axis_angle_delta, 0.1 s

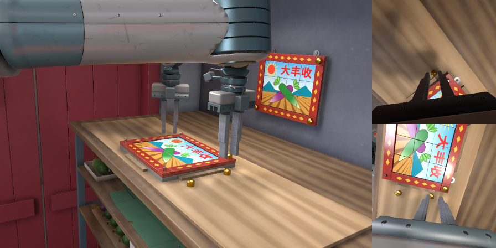R 687 -99 71, 1 0 -100, 99 15 1, 30. L 668 248 44, 0 0 -100, 89 -45 0, 28. Base. Camera 190 -777 350, 46 86 -24, 89 -46 4

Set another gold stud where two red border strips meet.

right position: -0.8 -1.0 -1.6; rotation: 0.00 0.06 1.00 9.0
left position: 0.0 0.0 0.0
base: 0.0 0.0 0.0
